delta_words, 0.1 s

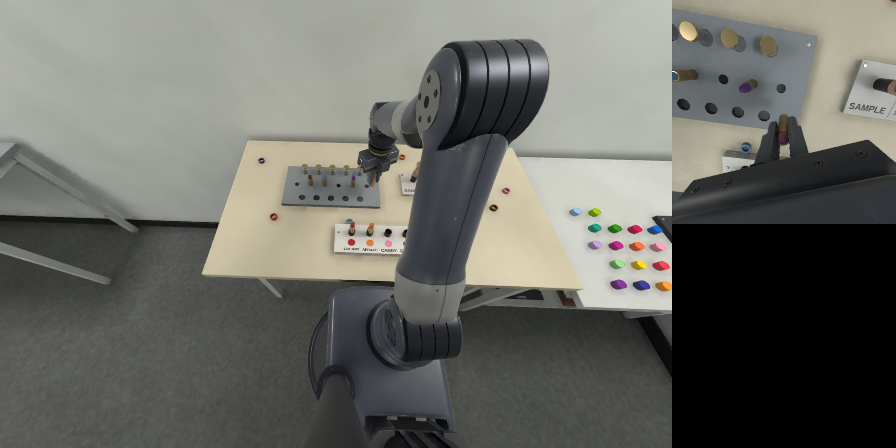R 124 568 500, 0 100 0, 92 0 40, 14. Base. Camera 664, 0 87 50, 100 0 0

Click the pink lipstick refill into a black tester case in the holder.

R right 6 up 1 near 24 cw 18 close 14 B500500500
